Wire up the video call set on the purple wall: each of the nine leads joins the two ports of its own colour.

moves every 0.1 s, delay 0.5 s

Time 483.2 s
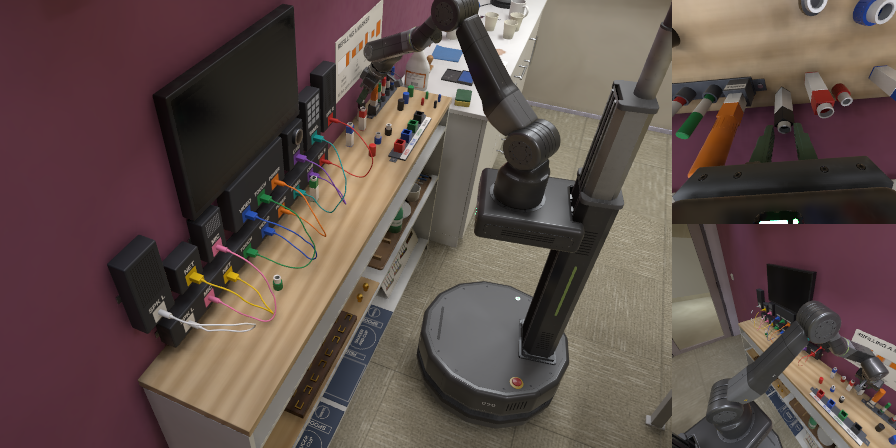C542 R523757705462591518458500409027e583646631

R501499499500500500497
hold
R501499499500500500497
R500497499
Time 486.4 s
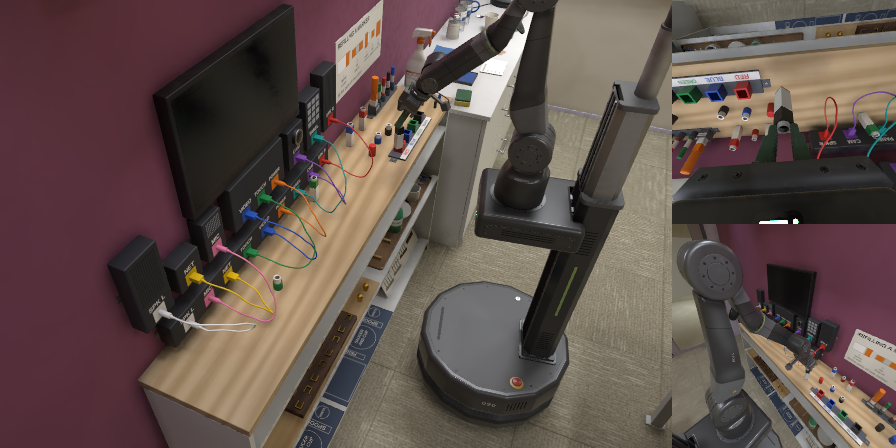C542 R549736625462591518458501409017e619612580

R476512450
R476512450
R476511450
R476511451
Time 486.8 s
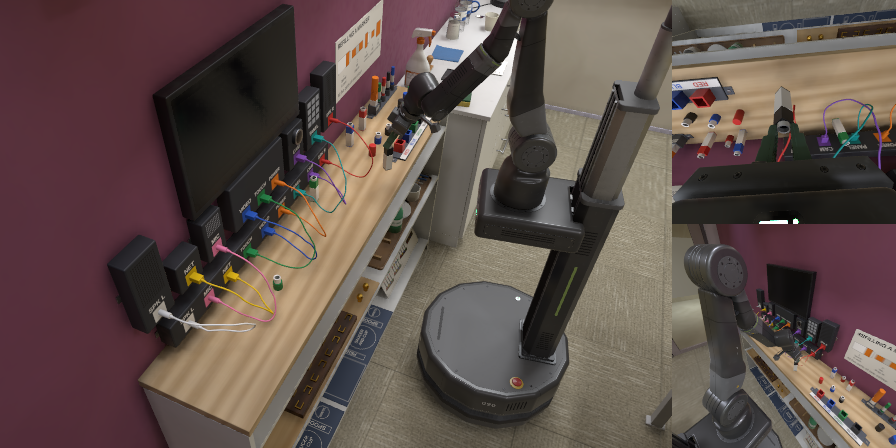C542 R539741603462591519458501409017e611614575

R475511452
R473510453
R467507456
R462504461
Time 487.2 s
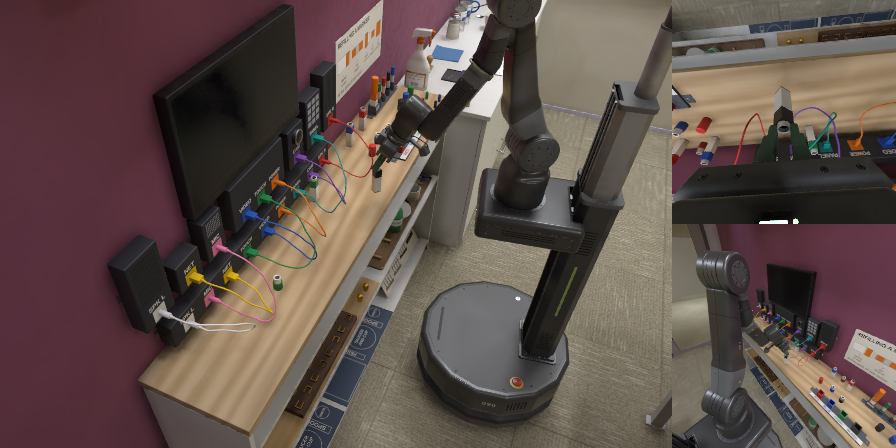C542 R530746584462591518458501409017e600617568

R459501467
R461500474
R473505484
R487510492
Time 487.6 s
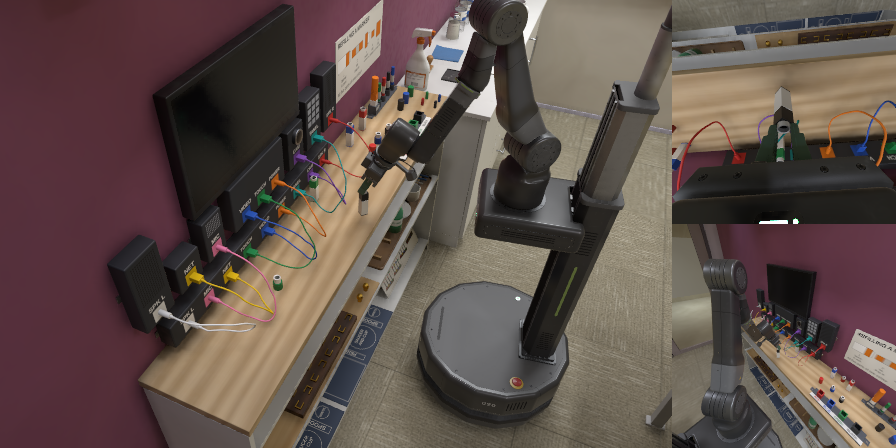C542 R518751561462591518458501409017e590622556

R496511498
R500508500
hold
hold
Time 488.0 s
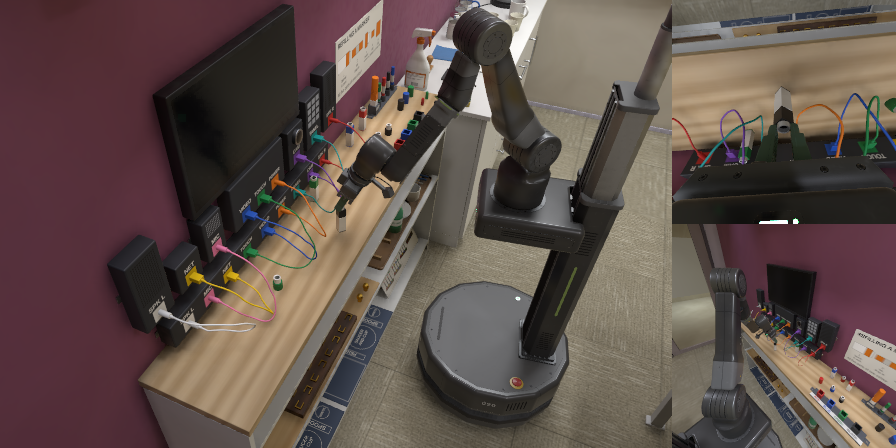C542 R501753546462591518458501409017e581630547

R501499501
hold
hold
hold
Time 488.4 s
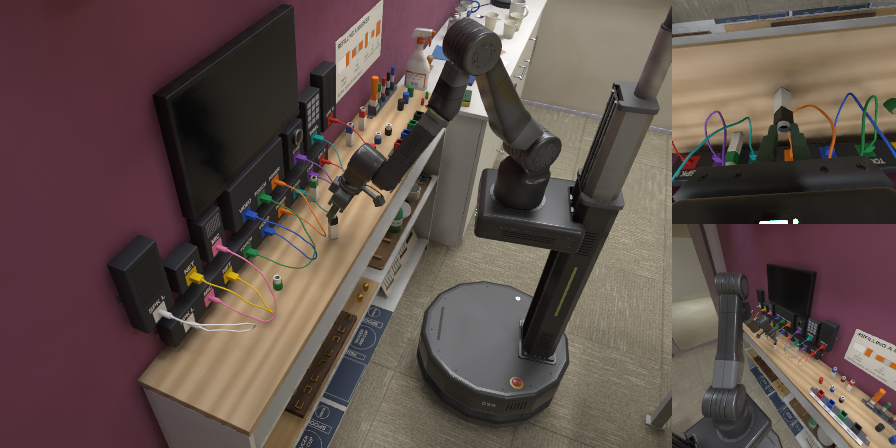C542 R497757543462591518458500409017e576634545

R502499502
R502499503
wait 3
R501499501500500500512
hold
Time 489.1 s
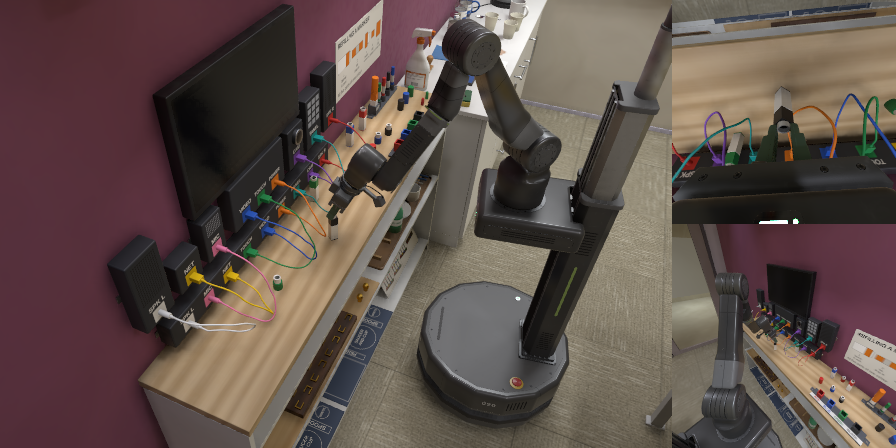C542 R497757544462591518458500409017e576634545

hold
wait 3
R503496500
R506487498
R510474497
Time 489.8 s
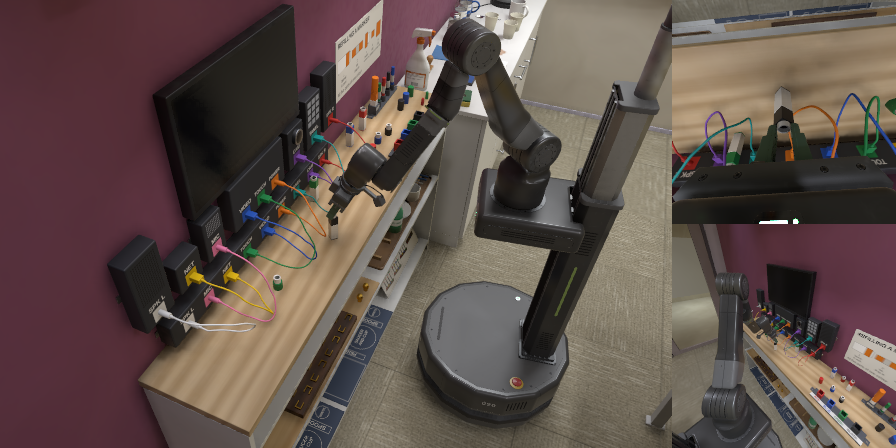C542 R497757544462591518458500409029e576634545

R513460497
R513451501
R509447508
R505452520
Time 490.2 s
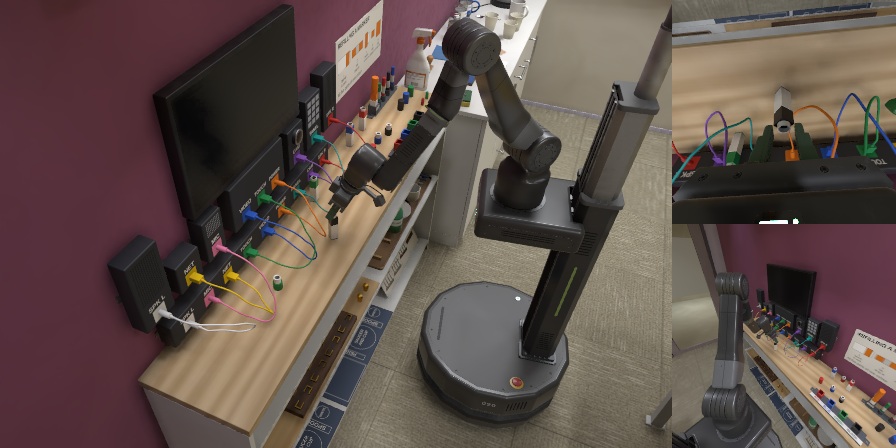C542 R497757544462591518458500409029e577633545

R503466536
R504480549
R505491555
R505498557
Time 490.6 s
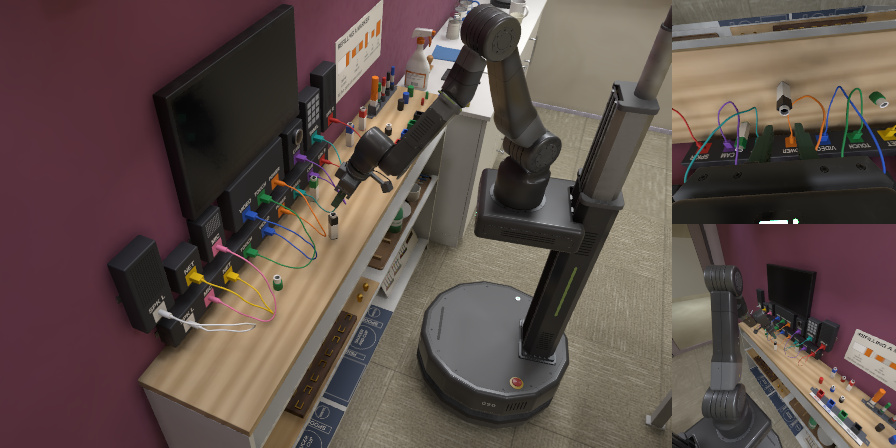C542 R501742543461590518458500409029e588625549

R504500557
R505500557
R505499556
R505499556
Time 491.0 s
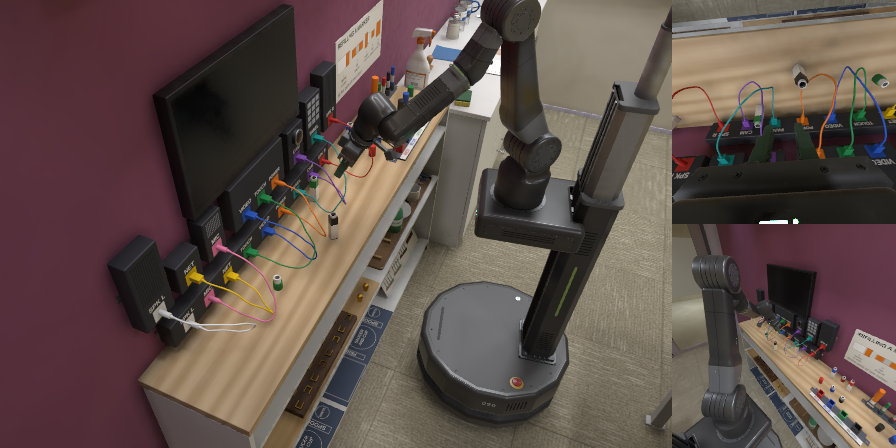C542 R503726557462591518458500409029e598619558

R505499557
R505499557
R505500556
R505500556
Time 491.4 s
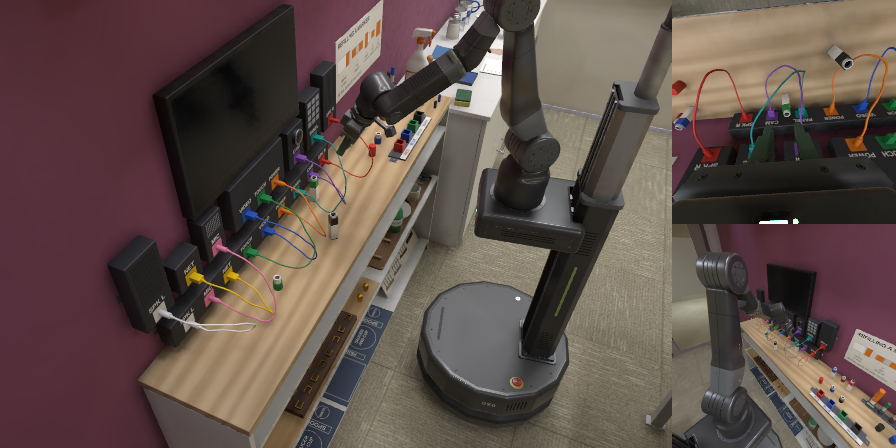C542 R505726581462591518458500409029e600617567

R505499556
R505499556500501500500
R505499556
R505500556
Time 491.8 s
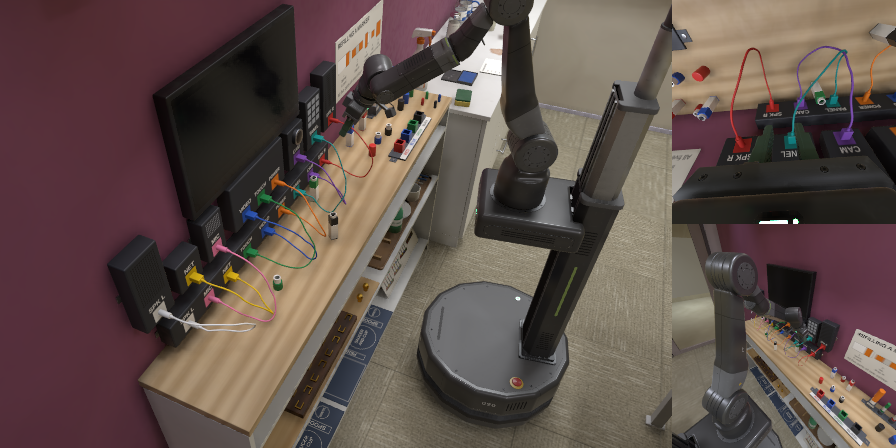C542 R507726605462591517458500409029e600617575

R505500556
R505500556
R505499556
R505504554
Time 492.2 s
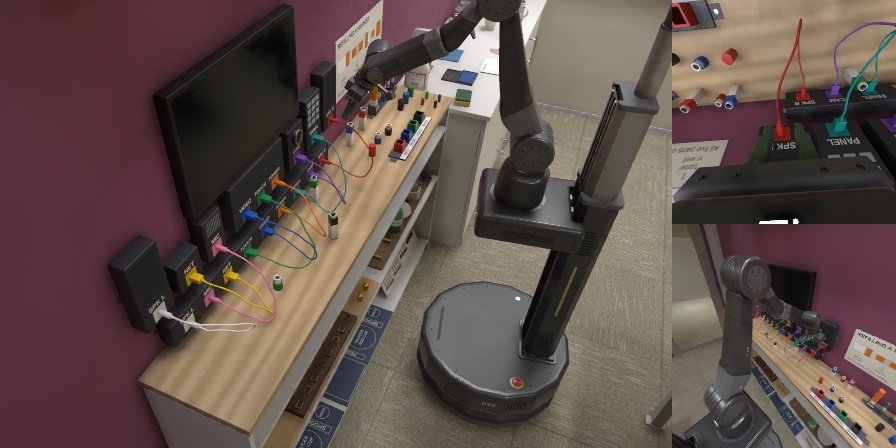C542 R508726627462591517458500409029e597619584

R505515549
R504529539
R502542524
R502550511
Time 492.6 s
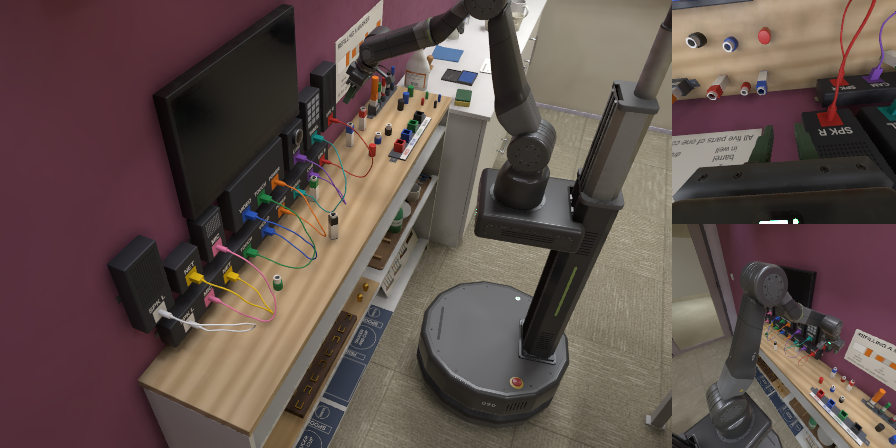C542 R510726654462591517457499409029e593622595

R502552505
R501548503
R501537502
R501523501
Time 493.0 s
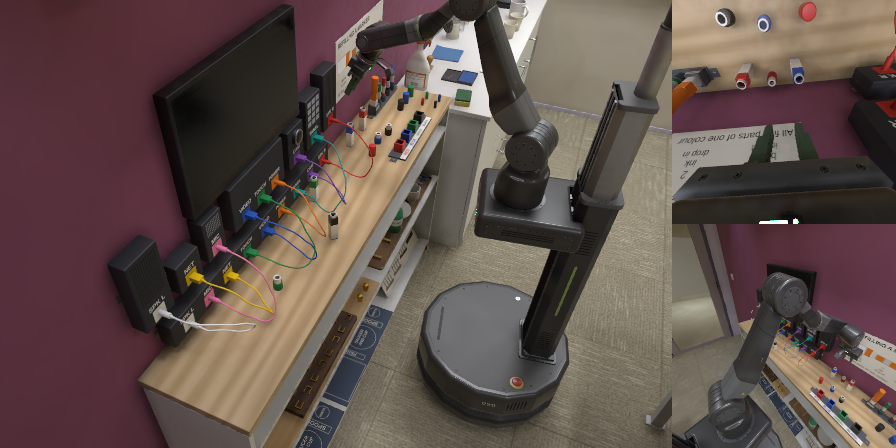C542 R512733675462591517457499410029e588629608

R501509500
R501502499
hold
hold
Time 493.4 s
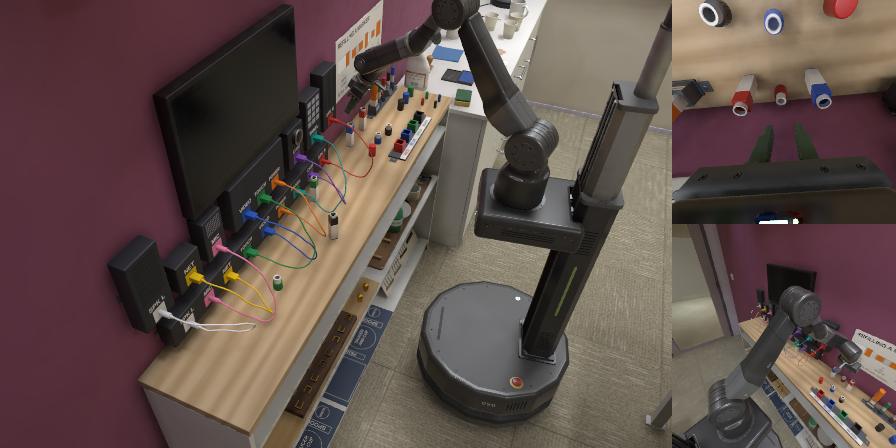C542 R512755679462591517457499410029e579639616

hold
hold
R500498498
R499498497
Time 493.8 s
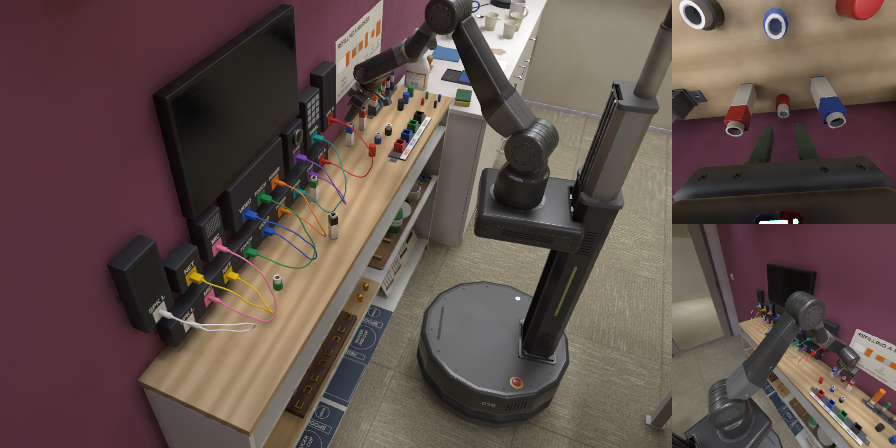C542 R512762680462591518457500410029e576642619

R500499497
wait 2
R500500500
R499507501
R499515502
R499519502
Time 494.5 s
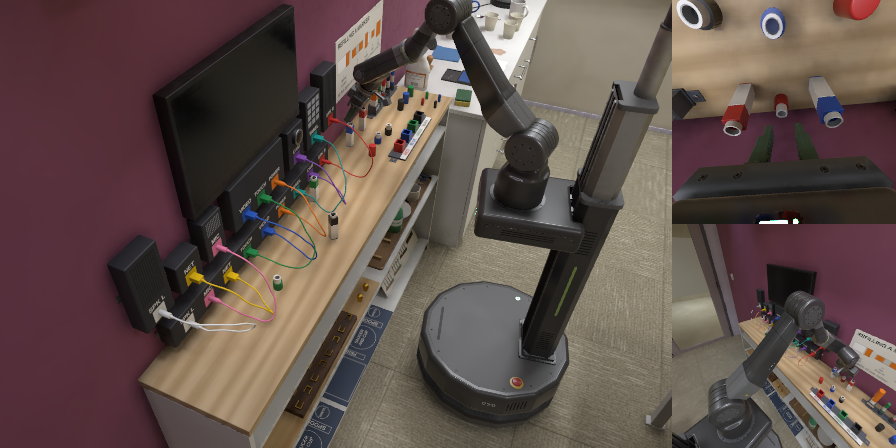C542 R512761679462591518457500410029e576642618

R500517500
R501509499
hold
R501499499
